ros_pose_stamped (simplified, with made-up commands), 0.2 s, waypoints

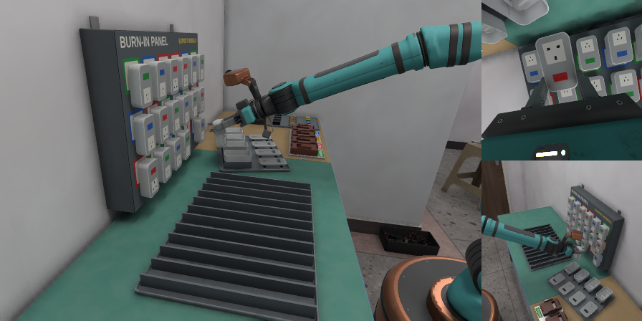R 743 -507 161, 81 -36 -45, 41 91 0, 53. Camera 927 427 437, -24 -89 -39, -97 25 4
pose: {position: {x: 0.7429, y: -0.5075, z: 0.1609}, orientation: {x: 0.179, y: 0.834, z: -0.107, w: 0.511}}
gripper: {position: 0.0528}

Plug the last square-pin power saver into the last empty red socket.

pose: {position: {x: 0.7615, y: -0.5205, z: 0.1609}, orientation: {x: 0.172, y: 0.804, z: -0.118, w: 0.557}}
gripper: {position: 0.0467}
